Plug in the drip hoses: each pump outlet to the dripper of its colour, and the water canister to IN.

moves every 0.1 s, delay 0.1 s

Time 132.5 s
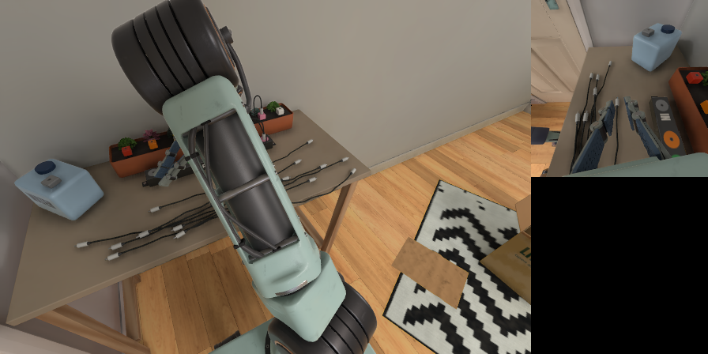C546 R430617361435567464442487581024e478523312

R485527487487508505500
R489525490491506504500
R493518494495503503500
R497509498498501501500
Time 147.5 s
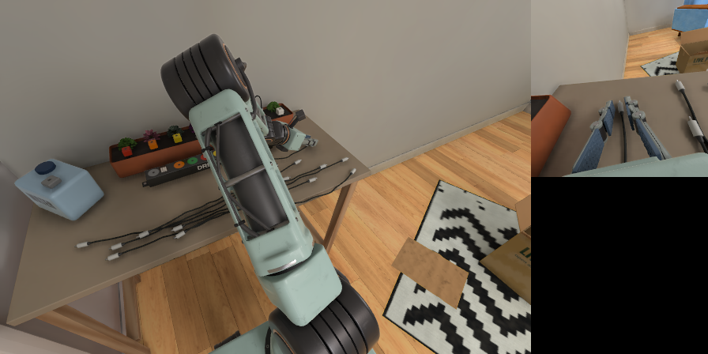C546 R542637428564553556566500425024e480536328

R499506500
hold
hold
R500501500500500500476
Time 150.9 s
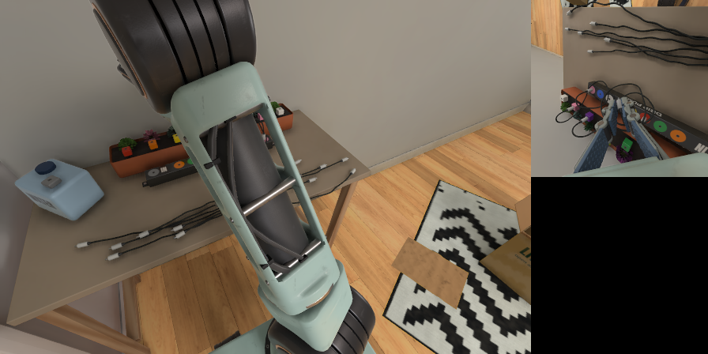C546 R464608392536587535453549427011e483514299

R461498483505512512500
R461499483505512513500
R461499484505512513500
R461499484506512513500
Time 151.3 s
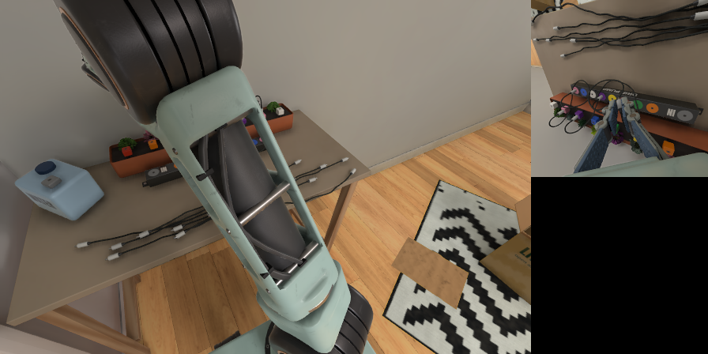C546 R446607384526590536431544442011e481514295

R460500484505512513500
R461500485505512513500
R460500487505512513500
R459500488505512513500
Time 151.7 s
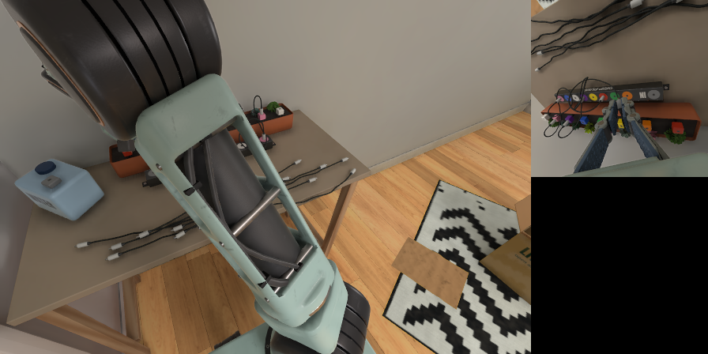C546 R429607378516590540415533460011e477515291

R459500490505512512500
R458500493506512513500
R458501496506513513500
R459501504505512513500
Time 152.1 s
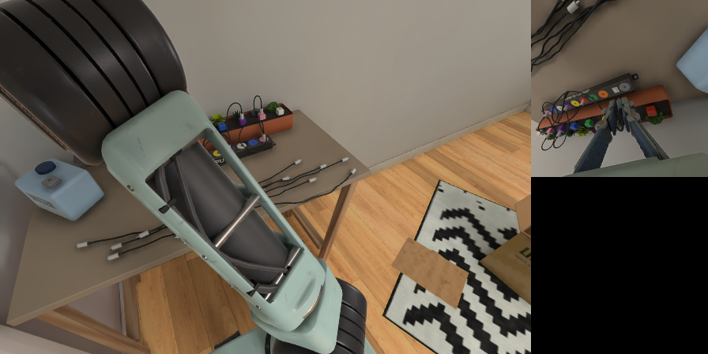C546 R410607374508589545404519480011e471518289

R460501513505512513500
R468501525505510511500
R473501534505508509500
R481502535
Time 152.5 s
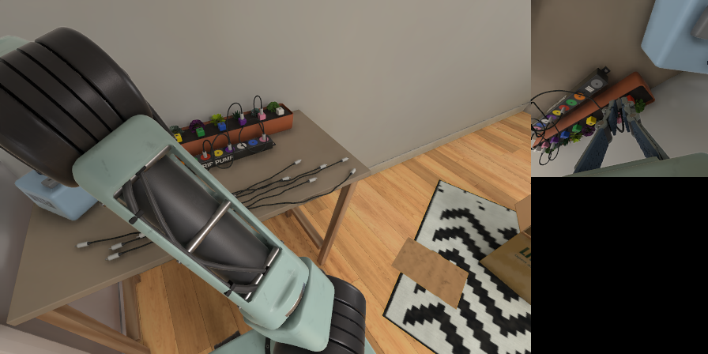C546 R395608382502586551400503498011e461525291

R488501530
R495500518
R499500506
hold
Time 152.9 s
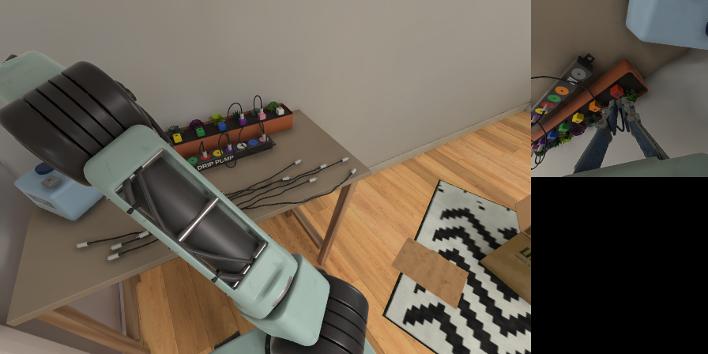C546 R390609392500585552400500500011e456534299

hold
hold
R501504499501500501500
R502508499502500502500
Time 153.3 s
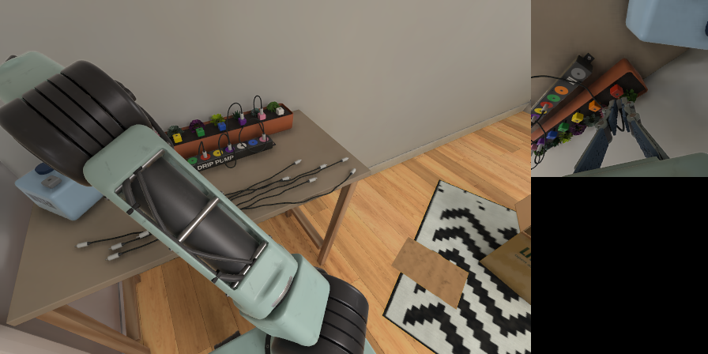C546 R390609392500585553400500500011e456534298

R501507499
R500505500
R500504500
R500504500
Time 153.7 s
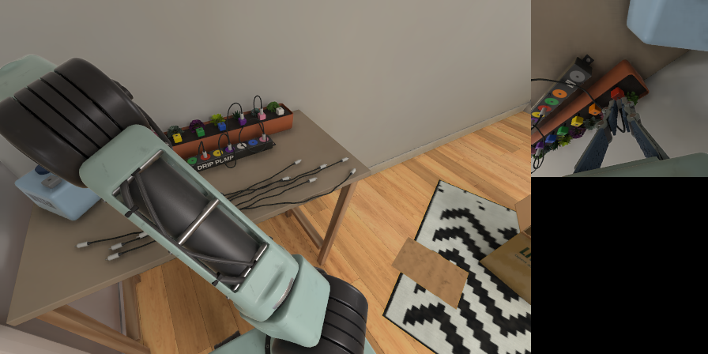C546 R390612392499584554400499500011e456533297

hold
hold
hold
R501502501499496500500
R501503501498492500500
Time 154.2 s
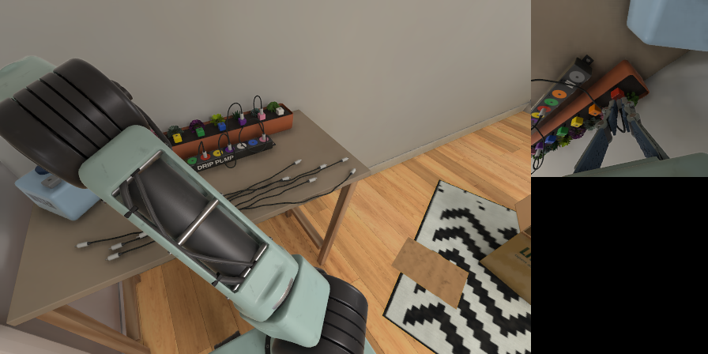C546 R390612392498584554400499499011e457532297

R502505501498489500500
R502507500499487499500
R502509500499485499500
R502510500499484499500
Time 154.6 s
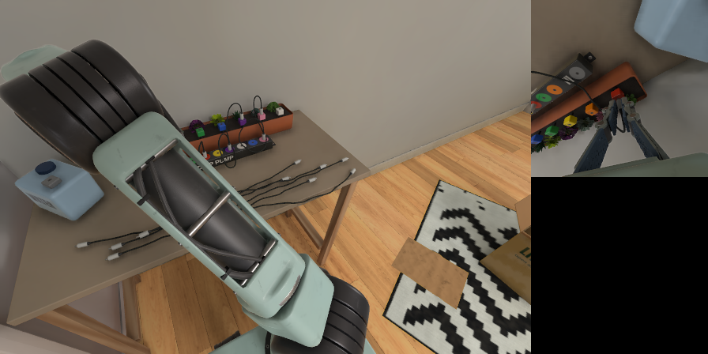C546 R391612392490585552401498484011e461529299

R502510500499483498500
R502511500499484498500
R500511500498497499500
R499510499498509499500
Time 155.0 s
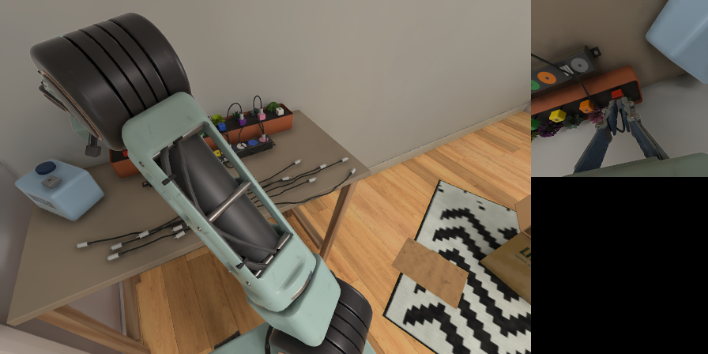C546 R392613392477584549408498460011e468524302

R499510499499502498500
R501509500499491499500
R501509500498498499500
R499508499498510499500
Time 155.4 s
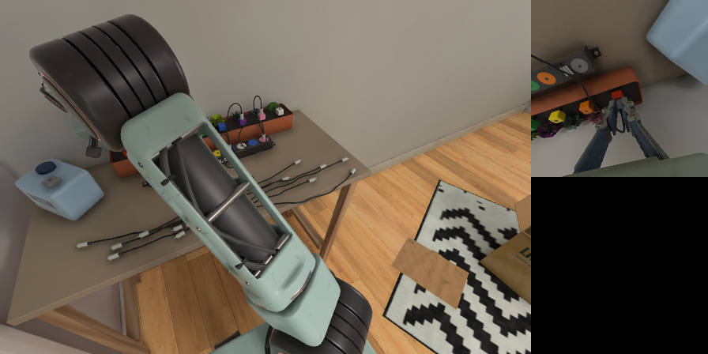C546 R391614392477584549408498460011e468524302

R499508499498510499500
hold
hold
R500503500499500499500
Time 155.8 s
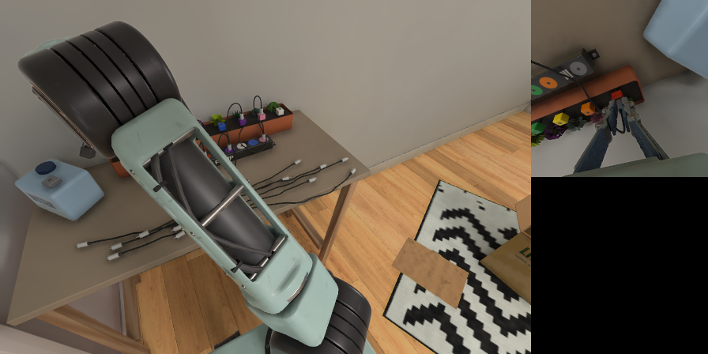C546 R391614392482585550405498469011e465526300

R500499500
R500498500499500500500
hold
hold
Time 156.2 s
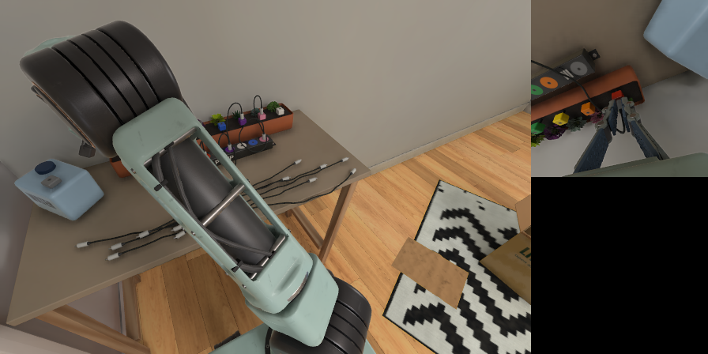C546 R392614392483585549405498469011e465526300

R500498500501500500513
hold
hold
hold
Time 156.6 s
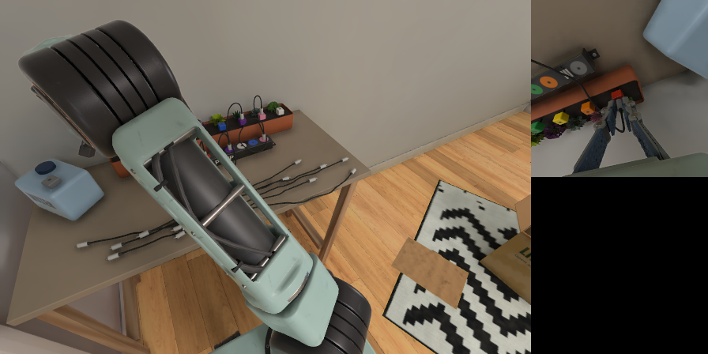C546 R391613392483585550405498469020e465526300

R501495497499500500500
R503484490499501500500
R505476486496503502500
R506475486490506504500
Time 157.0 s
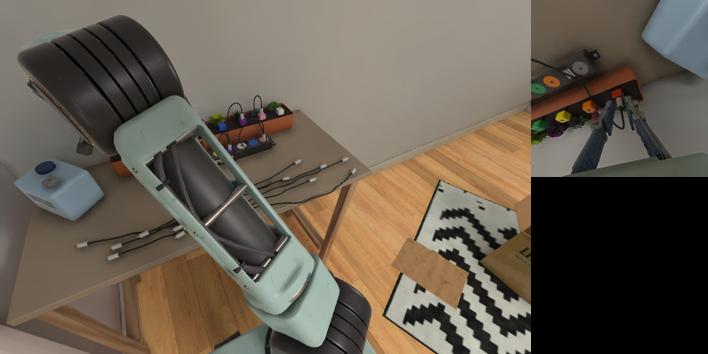C546 R392610390483585549405498470024e467524299

R506477487486509505500
R506479486485510506500
R506481484486510506500
R507482483486510505500
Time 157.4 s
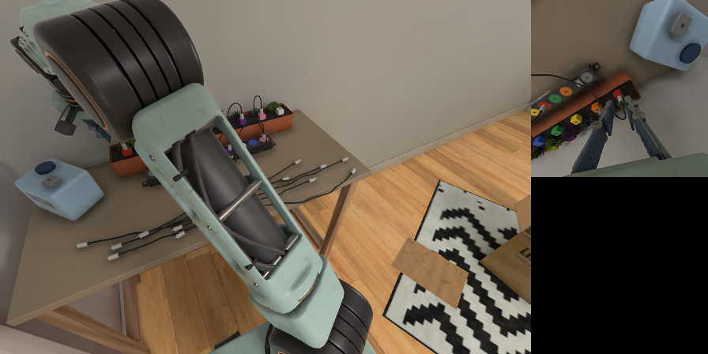C546 R395600384481591536402486483024e472521300

R506484481485510505500
R507487479485510506500
R507491478485510506500
R507494476485510506500
